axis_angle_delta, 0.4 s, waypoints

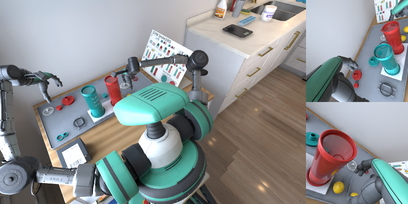R 542 -110 146, -1 -1 -100, 99 -14 0, 60, tips 15 10 125, 24 84 125, 6 84 125, -10 40 66, -22 39 59. L 574 254 281, 0 -1 -100, -77 64 -1, 86, tips 16 4 124, 23 -97 125, 6 -97 125, -10 -40 66, -21 -39 59. Base. Camera -116 193 786, 53 -39 -75, -61 -79 -2

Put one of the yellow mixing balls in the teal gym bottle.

right position: 0.0 -0.1 -6.9; rotation: 0.03 0.00 1.00 8.1; gripper: 6.0; thumb: 0.0 0.0 0.0; index: 0.0 0.0 0.0; middle: 0.0 0.0 0.0; ring: 0.0 0.0 0.1; little: 0.0 0.0 0.0
left position: 0.0 0.0 0.0; gripper: 8.6; thumb: 0.0 0.0 0.0; index: 0.0 0.0 0.0; middle: 0.0 0.0 0.0; ring: 0.0 -0.1 0.0; little: 0.0 0.0 0.0
base: 0.0 0.0 0.0
